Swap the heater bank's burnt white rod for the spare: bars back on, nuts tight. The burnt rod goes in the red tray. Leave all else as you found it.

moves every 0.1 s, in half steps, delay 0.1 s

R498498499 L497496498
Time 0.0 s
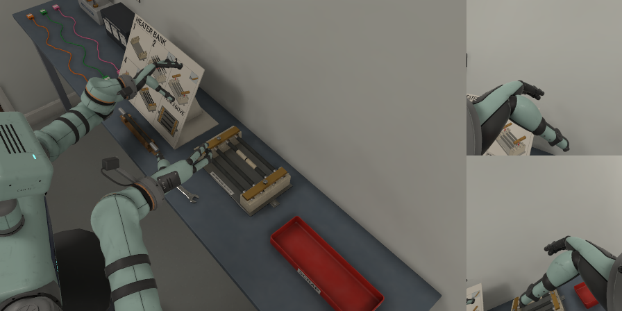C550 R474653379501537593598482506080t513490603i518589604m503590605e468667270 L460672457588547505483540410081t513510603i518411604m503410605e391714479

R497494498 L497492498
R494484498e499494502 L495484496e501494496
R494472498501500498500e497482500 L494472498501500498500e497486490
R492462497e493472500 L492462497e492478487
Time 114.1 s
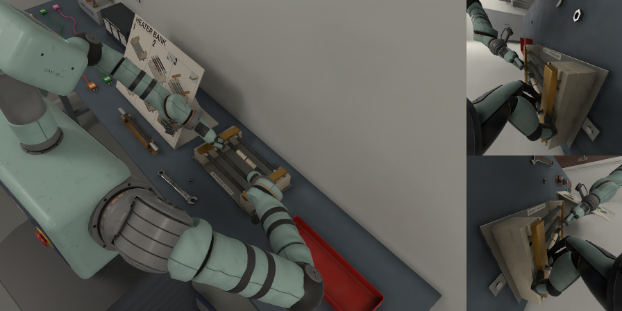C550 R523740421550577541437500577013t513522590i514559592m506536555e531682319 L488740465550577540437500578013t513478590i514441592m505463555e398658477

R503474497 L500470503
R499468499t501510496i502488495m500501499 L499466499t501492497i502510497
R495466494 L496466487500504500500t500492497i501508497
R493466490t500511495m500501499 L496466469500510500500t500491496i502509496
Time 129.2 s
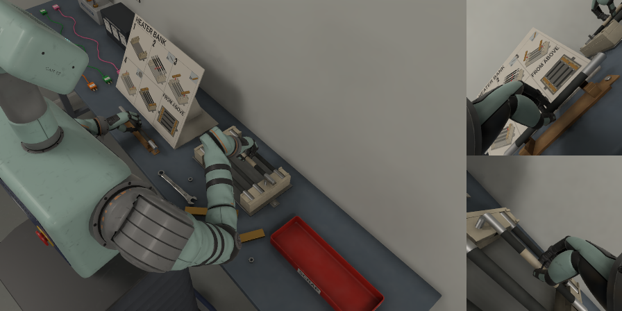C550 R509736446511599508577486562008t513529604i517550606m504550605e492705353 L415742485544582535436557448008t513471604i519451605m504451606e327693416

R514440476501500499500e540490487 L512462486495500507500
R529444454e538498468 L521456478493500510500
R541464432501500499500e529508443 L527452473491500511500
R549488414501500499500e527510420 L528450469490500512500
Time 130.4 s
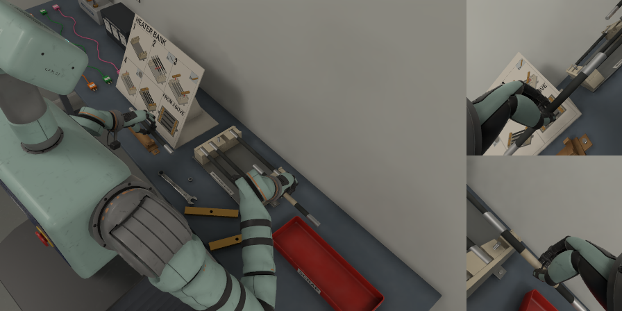C550 R537725398516598513576479562008t513529604i517550605m504550605e511698303 L436724459529592524428538442008t513471604i519451605m504451606e334698421

R549498411501500499500 L546496441499502501500
R550498413503500497500 L545496442
R550498413502500496500 L545496442
R549498414502500496500 L545498442
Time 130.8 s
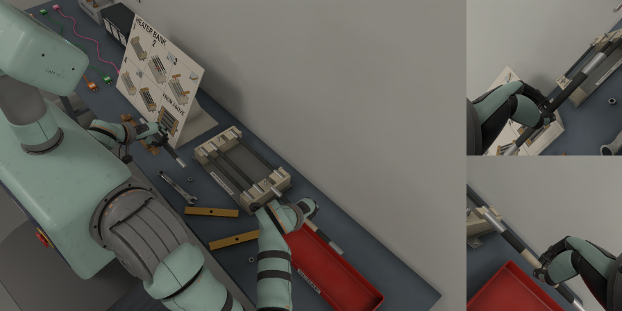C550 R549726378518597515575477562008t513529604i517550605m504550605e512686283 L447723446529593524428537442008t513471604i519451605m504451606e345707413

R547498416e497432432 L540498446499500499500
R544498421500500497500e495434442 L534496455
R534496439502500496500e495450459 L525498466
R523496457 L516498477
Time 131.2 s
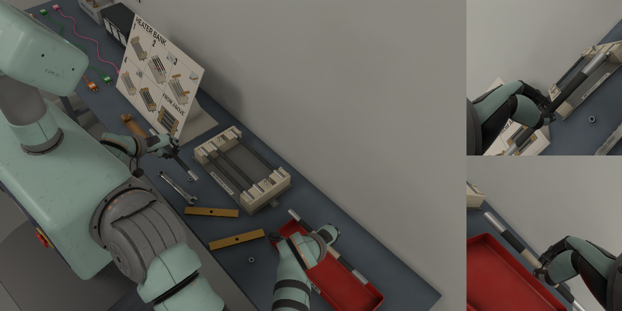C550 R559726361520597516575474561008t513529604i517549605m504550605e511672271 L455723436529593524428537442008t513471604i519451605m504451606e354711404

R511496479 L507498490
hold
hold
hold
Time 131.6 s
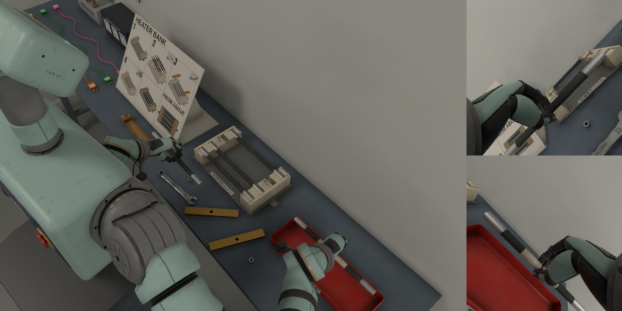C550 R560726358520597516575474561008t513529604i517549605m504550605e511670269 L456723434529593523428537442008t513471604i519451605m504451606e355711403

hold
hold
Lt503481493i498511496m500508496
hold
R498496504 L496498504
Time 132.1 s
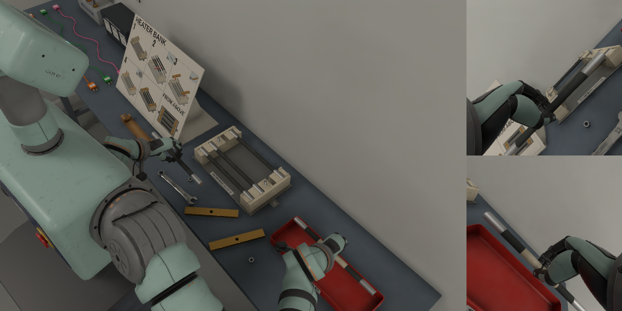C550 R560726358520597516575474561008t513529604i517549605m504550605e511670269 L456723434529593523428537442008t514471604i518451605m504451605e355711403

R497496506 L496500504
hold
L499498501
hold
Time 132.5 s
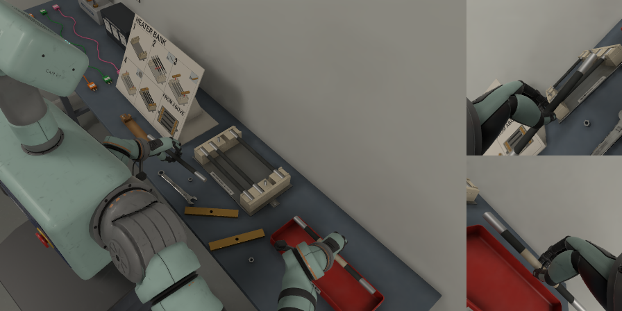C550 R560726359520597516575474561008t513529604i517549605m504550605e511670269 L456724435529593523428537442007t515471604i517450605m504451605e355711404

L500496500t500482493m500506497
R499502501 L519498491
R499506501 L542500480498500504500e551512494
R499510501 L565500467497500506500e575516510
R499512501 L584500461496500504500e592514526
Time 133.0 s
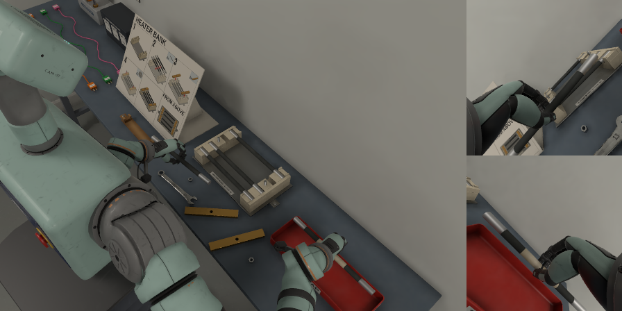C550 R560727359520597516575474561008t513529604i517549605m504550605e511672270 L462724431527593523427535441007t514471604i517450605m503451605e365714404

R499514501 L592502470494500505500e604510515
R499514501 L595500485493500507500e610502504
R499514501 L591496516491500508500e606492535
R499514501 L584496547490502509500e599480578
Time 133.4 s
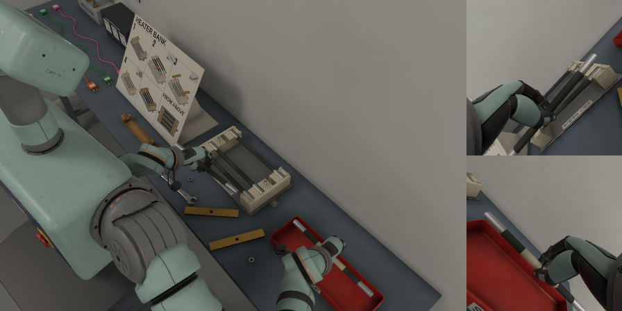C550 R560731359520597516575474561008t513529604i517549605m504550605e509675270 L484725426522596519426529439007t514471604i517450605m503451605e388714409

R497514503 L579496565491502511500e592466600
R496514501 L578496570491500511500e587454602
R497514500 L571496565491500508500t499482493e576446594
R497514500 L560502553493500507500e561444580
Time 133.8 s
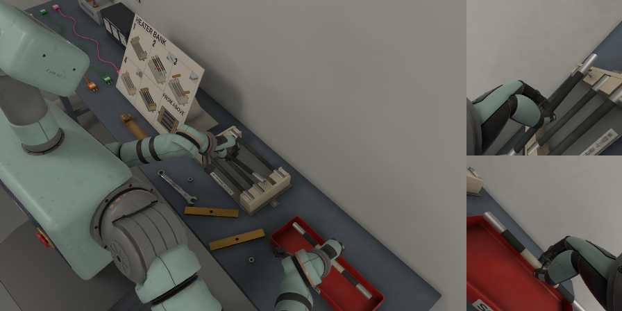C550 R560735359520597516575474561008t513529604i517549605m504550605e508677271 L502726439514598512424518438007t514471604i517450605m503451605e407705430

R496512498 L538516535496500504500e537458558
R496510498 L515530519497500500500e513480529
R496506498 L502536509e501494510
R496502498 L496534504499500499500
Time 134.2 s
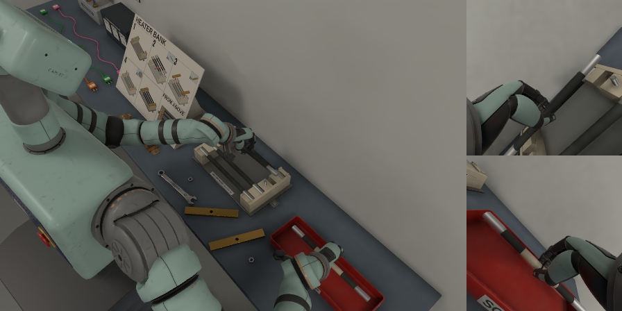C550 R560739359520597516575474561008t513529604i517549605m504550605e507679272 L509730446510599509423514438007t513470604i517450605m503451605e412699438

R497500500 L496520501
hold
L497498500
hold
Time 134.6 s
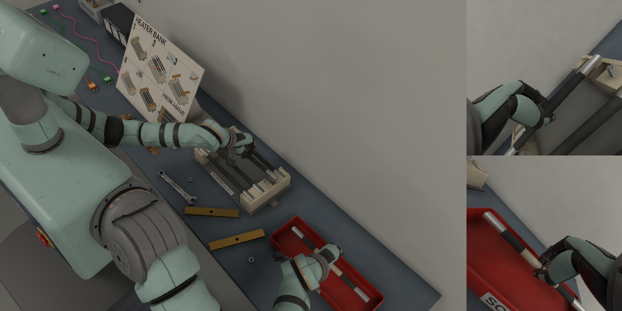C550 R560740359520597516575474561008t513529604i517549605m504550605e507680272 L509736446511599509423514438007t513470604i517450605m503451605e412699438

hold
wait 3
R496494498 L496494498
hold
Rt501516494m500495498
